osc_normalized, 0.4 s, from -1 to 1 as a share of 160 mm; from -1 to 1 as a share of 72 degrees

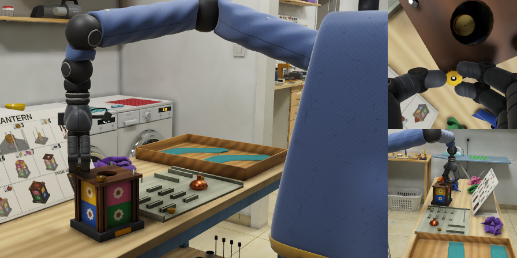R 711 175 157, 0 1 -100, -77 63 0, 11, tips 0 -19 158, 15 15 159, -15 14 160. Camera -242 975 506, 58 -79 -19, -80 -59 2

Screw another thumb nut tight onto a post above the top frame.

[-0.010, -0.003, 0.000, 0.003, 0.001, -0.552, 1.00, 0.000, 0.000, 0.000, 0.000, 0.000, 0.000, 0.000, 0.000, 0.000]
